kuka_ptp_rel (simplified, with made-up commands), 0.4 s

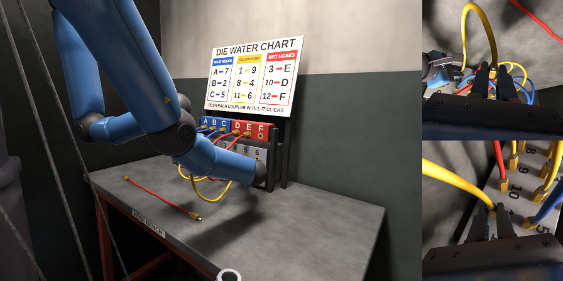R joints -16 22 45 83 -44 -33, 598 96 65, 42 84 -36, -19 46 87, 18. L joints -51 -2 112 -35 -110 81, 372 39 147, 38 38 -84, -68 73 3, 18. Torso joints 820. Base. Camera 111 -598 384, 43 87 -22, 90 -44 1

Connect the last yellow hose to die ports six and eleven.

R: PTP_REL {A1 0.20, A2 -5.27, A3 8.85, A4 -3.68, A5 -0.55, A6 4.87}
R: GRIP(0.0)
L: PTP_REL {A1 -0.93, A2 -0.19, A3 0.44, A4 -0.39, A5 -0.57, A6 0.58}
L: GRIP(0.0)
SET_base({forward 0.9, left 0.5, turn_left 0.07})
